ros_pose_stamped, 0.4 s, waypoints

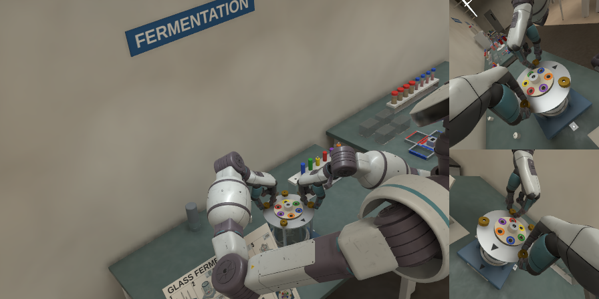R 560 -40 209, 1 1 -100, 98 19 1, 8, tips 20 37 153, 24 77 154, 9 54 80. L 676 81 210, 1 -2 -100, 17 99 -2, 7, tips 21 -39 152, 24 -79 154, 9 -54 82. Base. Camera -386 929 1378, 70 -46 -55, -61 -78 -12
right_pose: {position: {x: 0.5605, y: -0.0401, z: 0.2088}, orientation: {x: 0.635, y: 0.773, z: 0.005, w: 0.001}}
right_gripper: {position: 0.0082}
right_thumb: {thumb_x: 0.0199, thumb_y: 0.0371, thumb_z: 0.1526}
right_index: {index_x: 0.0235, index_y: 0.0775, index_z: 0.1541}
right_middle: {middle_x: 0.0089, middle_y: 0.0539, middle_z: 0.0802}
left_pose: {position: {x: 0.6763, y: 0.0808, z: 0.2100}, orientation: {x: 0.085, y: 0.996, z: -0.009, w: 0.005}}
left_gripper: {position: 0.0072}
left_thumb: {thumb_x: 0.0210, thumb_y: -0.0390, thumb_z: 0.1523}
left_index: {index_x: 0.0238, index_y: -0.0790, index_z: 0.1543}
left_middle: {middle_x: 0.0086, middle_y: -0.0541, middle_z: 0.0824}
base: {forward: 0.0000, left: 0.0000, turn_left: 0.000}

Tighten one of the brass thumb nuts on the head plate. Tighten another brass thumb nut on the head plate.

right_pose: {position: {x: 0.5598, y: -0.0387, z: 0.2132}, orientation: {x: 0.563, y: 0.827, z: 0.006, w: 0.009}}
right_gripper: {position: 0.0097}
right_thumb: {thumb_x: 0.0203, thumb_y: 0.0368, thumb_z: 0.1527}
right_index: {index_x: 0.0235, index_y: 0.0786, index_z: 0.1542}
right_middle: {middle_x: 0.0089, middle_y: 0.0539, middle_z: 0.0821}
left_pose: {position: {x: 0.6763, y: 0.0800, z: 0.2117}, orientation: {x: -0.004, y: 1.000, z: -0.006, w: -0.002}}
left_gripper: {position: 0.0088}
left_thumb: {thumb_x: 0.0205, thumb_y: -0.0384, thumb_z: 0.1525}
left_index: {index_x: 0.0225, index_y: -0.0806, index_z: 0.1536}
left_middle: {middle_x: 0.0086, middle_y: -0.0542, middle_z: 0.0844}
base: {forward: -0.0002, left: -0.0003, turn_left: 0.000}
